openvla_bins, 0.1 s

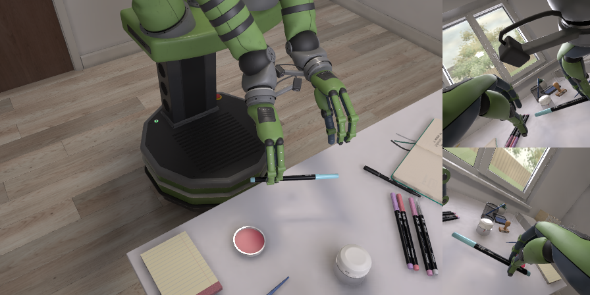R 109 60 813, 7 90 43, 2 43 -90, 7, tips 15 29 146, 23 51 143, 6 51 143. L 254 -22 833, 20 98 8, -23 -3 97, 35, tips 15 -16 147, 23 -66 144, 6 -66 143. Camera 713, 0 -71 -71

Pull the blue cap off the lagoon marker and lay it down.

128 127 128 125 118 121 0 128 128 128 128 128 128 128 128 128 125 130 129 128 128 128 78 128 128 128 128 128 128 128 128 128
